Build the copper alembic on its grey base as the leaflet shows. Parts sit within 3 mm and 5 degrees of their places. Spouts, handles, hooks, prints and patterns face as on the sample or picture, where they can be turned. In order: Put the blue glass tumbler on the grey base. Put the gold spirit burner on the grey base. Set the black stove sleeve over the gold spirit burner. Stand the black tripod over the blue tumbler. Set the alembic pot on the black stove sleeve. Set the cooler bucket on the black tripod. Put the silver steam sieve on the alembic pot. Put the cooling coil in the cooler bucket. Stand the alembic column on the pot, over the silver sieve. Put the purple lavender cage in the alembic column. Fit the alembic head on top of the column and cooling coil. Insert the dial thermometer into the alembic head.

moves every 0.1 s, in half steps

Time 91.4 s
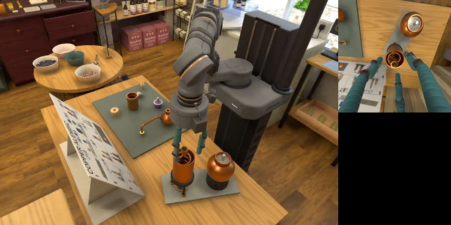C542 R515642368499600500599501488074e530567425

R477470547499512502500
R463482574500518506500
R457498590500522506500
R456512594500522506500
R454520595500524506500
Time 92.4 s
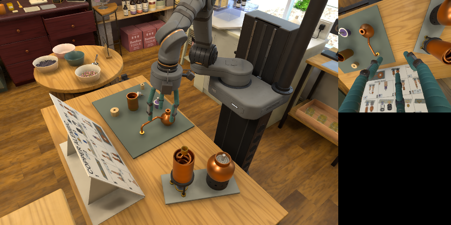C542 R494645413488599499587510452074e529556463

R456524592498524507500e505496565
R456524592498522509500e506500563
R456522594498522509500
R456524592498522507500
R454524593496522507500
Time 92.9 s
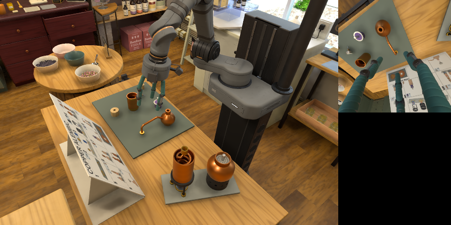C542 R482652438481598500574514434074e530556479

R454524595496522507500
R454524595496522507500
R456528592496522507500
R453530591496522507500
R454530586496522507500
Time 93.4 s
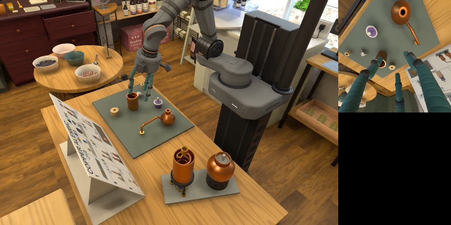C542 R470660463475597500558515420074e530556490

R457532581496520507500
R467532564497514505500
R475526540499510504500
R484518519
hold
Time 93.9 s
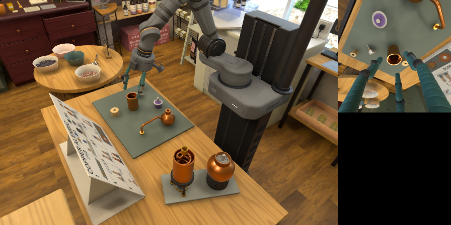C542 R462667478471596500547515413074e525559495

hold
hold
hold
hold
R496516501
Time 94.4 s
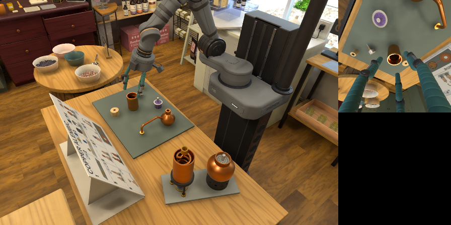C542 R461667478471596501547515413074e525559495

R492530500498500501500
R488542501
R486544502
R490536501e479524497
R492524500501500502500e487518497
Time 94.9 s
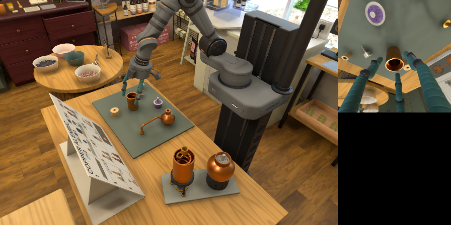C542 R458678478471596500547514413074e518563493

R498512501
hold
hold
hold
hold
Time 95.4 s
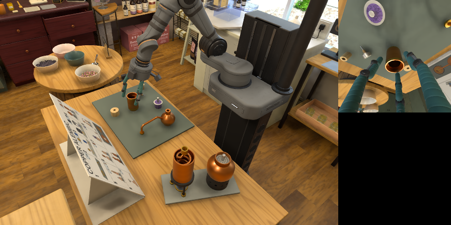C542 R458679478470595500547515413074e517564492

hold
R498500501500500500460
R498500501500500500460
R500500500500500500460
R500500500500500500460
R500500500500500500460
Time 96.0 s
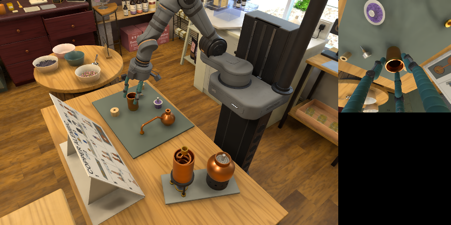C542 R458679478470595500547515413056e517564492

R500500500500500500490
R500500500500500500490
R499500498500500500490
R499498498
R499482498
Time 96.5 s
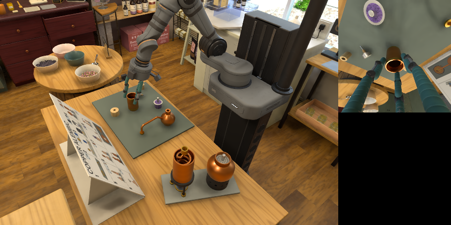C542 R458678478470596500547515413055e517564492

R501460498
R510434491500496500500
R521418478499492498500
R536422457501486496500
R552436439503478495500
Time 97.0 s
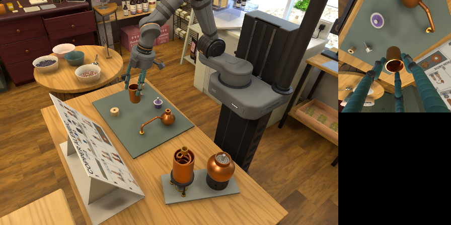C542 R464660471472596498554514417055e528557494

R563456426503474497500
R572468419501472496500
R574474419501470496500
R572476419500470494500
R571478417501470496500
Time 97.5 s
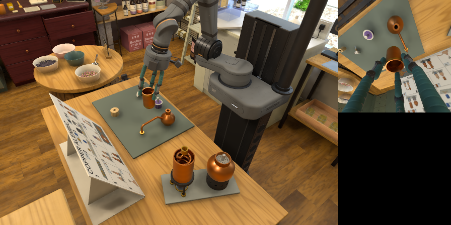C542 R482651450475597493574514434055e538553492

R573476417499470496500
R574476419499470496500
R574476419499470496500
R571476417499470496500
R571474417498470499500
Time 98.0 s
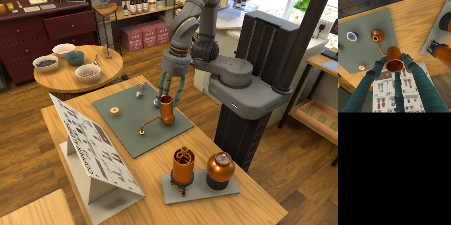C542 R502645428480597487590512457055e540552488

R572476419498472499500
R572474419498472499500
R571474417498470499500
R571476417498470499500
R572476419498470499500
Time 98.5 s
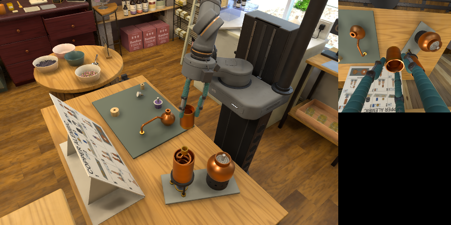C542 R521638406485597481598512483055e540552478

R570476420498470501500
R570474420496470501500
R572476419496472501500
R572478419494472502500
R569484422494472502500
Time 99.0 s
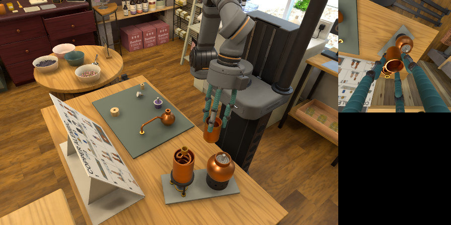C542 R540632383489596475599513509055e541553462

R560510430496474501500e518518444
R549536444496480501500e518520452
R529546470496488501500
R511538487
R501522498498498499500
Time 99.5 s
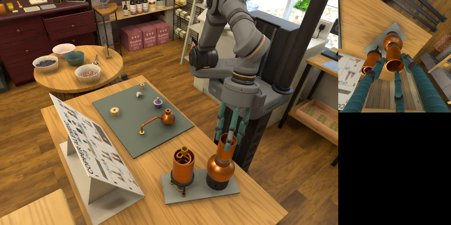C542 R549640373492596472596515522055e545557451

hold
hold
hold
hold
R500506500
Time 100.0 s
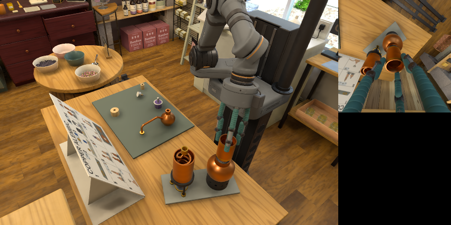C542 R549641373492595471596515522055e545557451

R500510500
R500512500499500502500
R500512500
R500512500500500500500
R500512500
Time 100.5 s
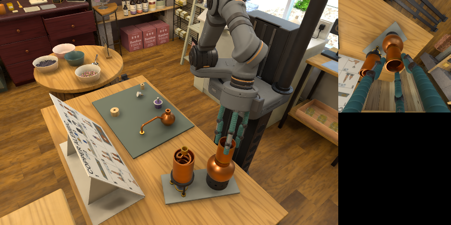C542 R549644373491595471596515522055e545558451

R498508501
hold
R500502500
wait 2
R500502500500500500514
hold
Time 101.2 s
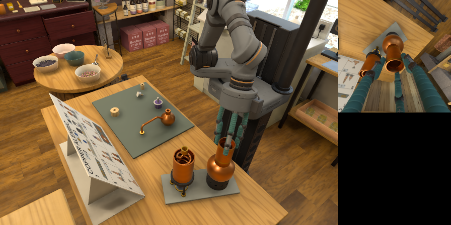C542 R549645373492595471596515522058e545558450

hold
hold
R500500500
hold
R501490504
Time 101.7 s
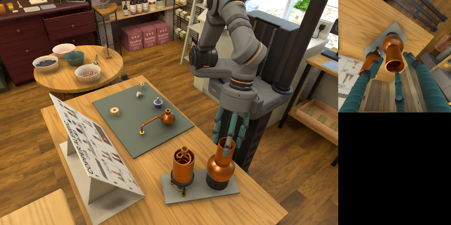C542 R549645373492595471596515522069e545558450

R502472508
R501456520500502500500
R496446534501506498500
R484460556503514495500
R463490578504524493500
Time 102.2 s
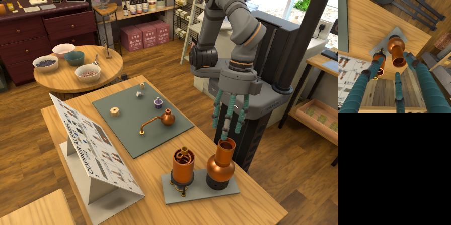C542 R547634383492596472598513515069e544555459

R448518592506532490500
R444530595505534488500
R446534593505534488500
R446536593508534490500
R446536593508534492500
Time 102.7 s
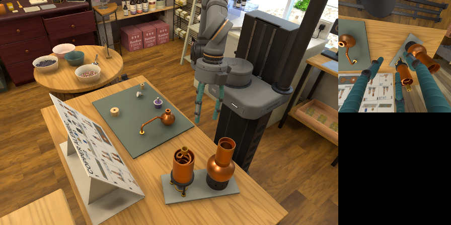C542 R532643409494598479599503484069e541552478

R446536593508534492500
R444536593508534492500
R444536593506534492500
R446536593506534492500
R446536593509534494500
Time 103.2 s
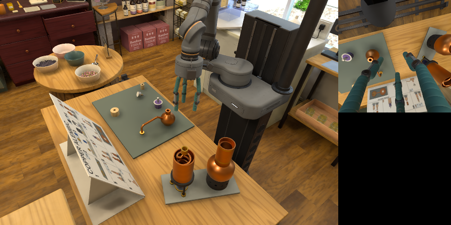C542 R517653434497599486588496453069e542552491

R445534591509534496500
R443534591507534496500
R444536593507534496500
R444536593509534496500
R443536591510534497500
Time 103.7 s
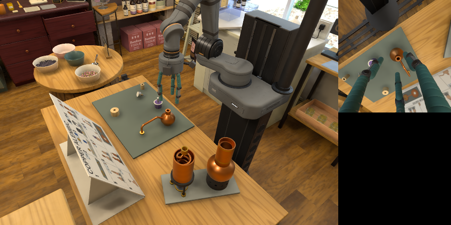C542 R503663460499600493568496427069e540553494

R443536591510534497500e470514510
R447538588508532500500
R450542585508532500500
R459542564506524500500
R474540536504514501500
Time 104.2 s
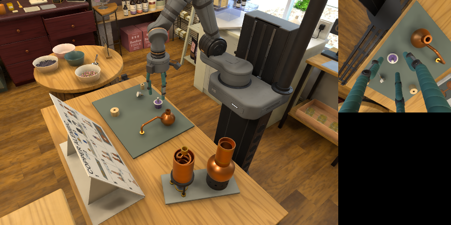C542 R490674481501600499547499412069e529557497

R488528516504506501500
R497512505502502501500
hold
hold
hold
hold
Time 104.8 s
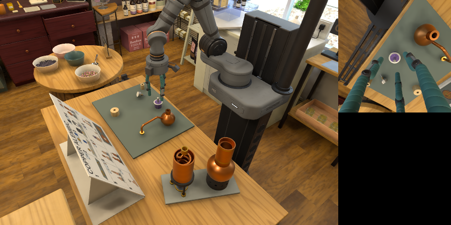C542 R490676482500600500545500411069e526558496

R498514499500500500460
R498530501501500502460
R500534500501500502460
R500526500
R500514500
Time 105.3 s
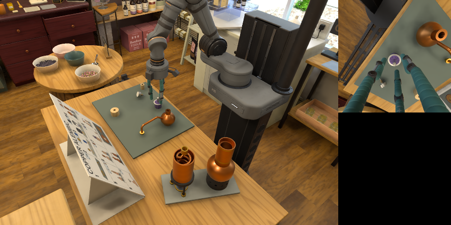C542 R489682482499600500545500411046e522561494

hold
hold
hold
hold
R500500500500500500471
hold
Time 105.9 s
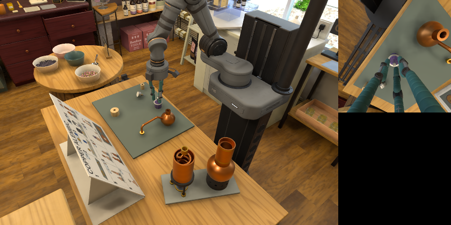C542 R489683482499600500545500411027e522561494

hold
hold
hold
hold
hold
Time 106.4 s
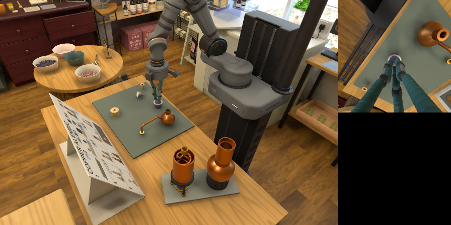C542 R489683482499600500545500411010e522561494

hold
R500490500
R502472499
R507450488500496500500
R515430471500490500500
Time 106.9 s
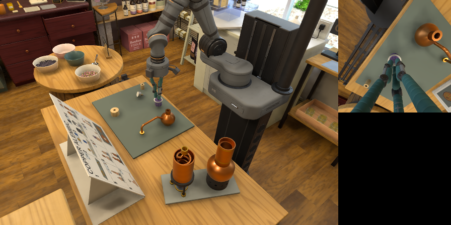C542 R490677481499600500546500411009e526558496

R525422454501482498500
R535424437501476498500
R542434425501470498500
R547442418499468498500
R548450415499468498500
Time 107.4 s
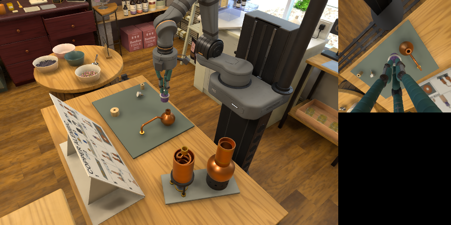C542 R499658464499600501565501424009e539553494

R550454413499466498500
R551458410499464498500
R553460410499466498500
R551460410499466498500
R551462410499466498500
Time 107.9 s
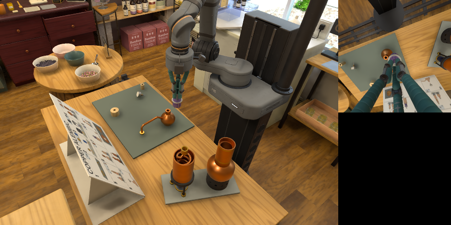C542 R512646440499600501586501448009e540552488

R551462410499464498500
R551462410499466498500
R549462411499466498500
R551462410499466498500
R549464411499466498500
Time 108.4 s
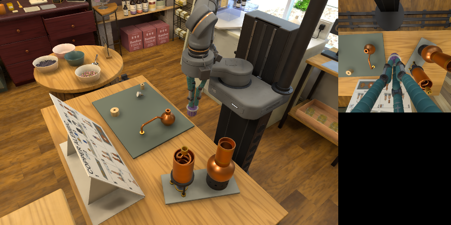C542 R526636415500600501598500478009e538553472

R551462410498466501500
R549464411498466501500
R551464410500464500500
R550468408499464498500
R550472406498466499500e516524409
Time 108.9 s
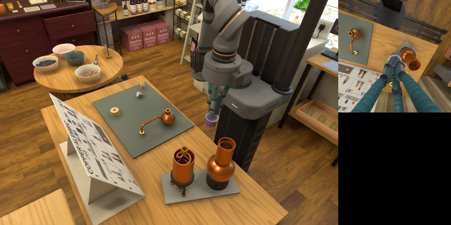C542 R540626391500600501599500511009e540555449

R547486411498466501500e520526410
R543506420498468501500
R531522438498476501500
R515532469
R501528496
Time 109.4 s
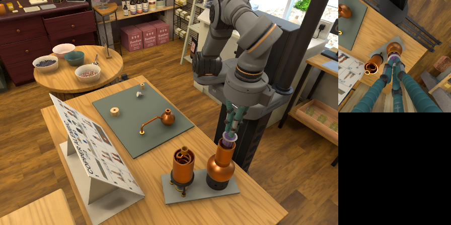C542 R550628372500600501594500534009e545561430

hold
hold
hold
hold
hold
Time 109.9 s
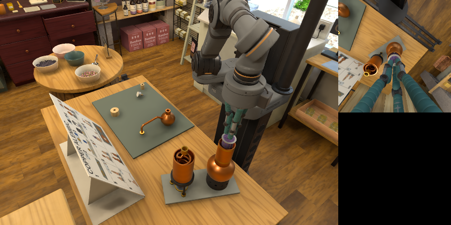C542 R549630373500600500594500534009e545561431

hold
hold
R500506500498500499500
R498512501496500499500
R498514501
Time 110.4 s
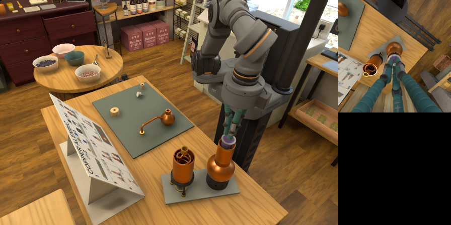C542 R549631373500600499594500534009e544561432

R498516501
R502518499
R502518499
R498518501
R498520501
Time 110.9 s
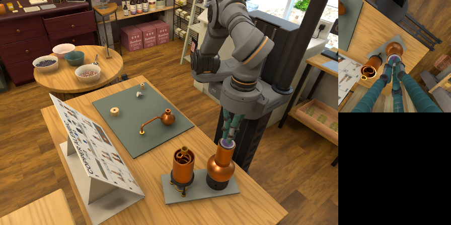C542 R549636373500600499594500534009e544562433

R500520500
R500518500
R500510500
hold
hold
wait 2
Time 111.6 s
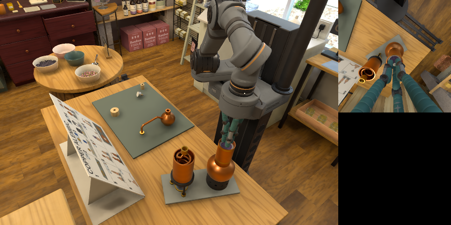C542 R549639373500600499594500534009e544562433

R500500500500500500514
hold
hold
hold
hold
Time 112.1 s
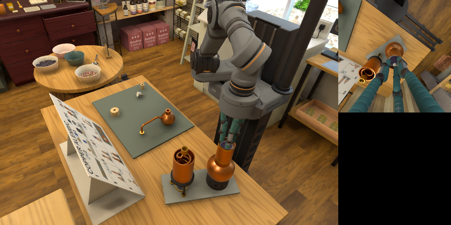C542 R549639373500600499594500534023e544562433

hold
R500492500
R501474502
R492464517498500501500
R477464545497502503500
R463478572497502503500
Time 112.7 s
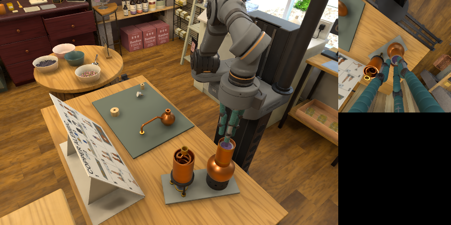C542 R547633377499600497594502534023e543559438

R454500586495502503500
R453520591495504503500
R455530590495504503500
R455534588495504503500
R453536589495504505500
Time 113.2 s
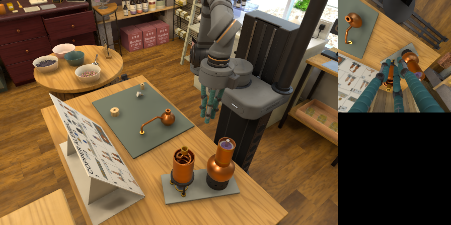C542 R535638401496599491595507530024e540554466

R455536588497502505500
R455538588497502503500
R454538586495504503500
R454538586495504503500
R454540586495504503500
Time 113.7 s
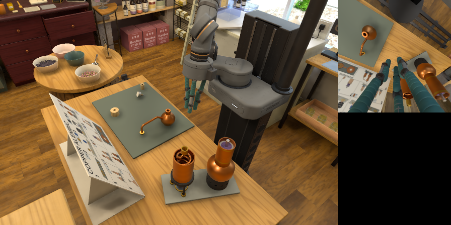C542 R522648425492599486595512527024e542552488

R454540586495504503500
R456542586495504503500
R456542584495502505500
R455544580495502505500e520504522
R457546573497504503500e511508510
